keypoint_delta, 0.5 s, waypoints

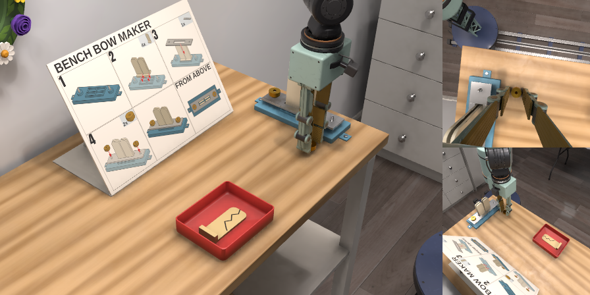R 214 845 1180, 0 100 0, -63 0 -77, 38. Base. Camera 881, 1 60 80, 100 -1 0

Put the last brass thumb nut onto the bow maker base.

R500504500490501486511501513 B500500500
